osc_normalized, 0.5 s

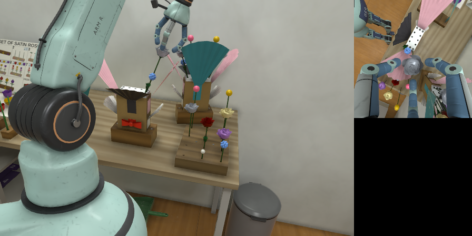R 379 -342 354, 6 34 -94, 87 -47 -11, 59, tips 0 -38 147, 32 19 147, -33 19 147. Base. Camera -524 -73 570, 83 -31 -47, -31 -95 7

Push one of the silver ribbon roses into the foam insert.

[0.000, 0.000, 0.000, 0.000, 0.000, 0.000, 0.55, 0.000, 0.091, 0.001, -0.080, -0.044, 0.001, 0.081, -0.043, 0.001, 0.000, 0.000, 0.000]
